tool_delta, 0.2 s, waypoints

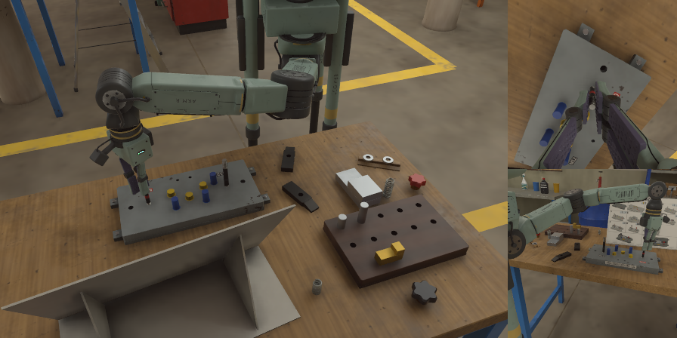R -271 640 704, 0 100 0, -71 0 70, 8. Base. Camera 731, -2 65 76, 100 2 0

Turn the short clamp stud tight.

R498503500500500563492 B500500500
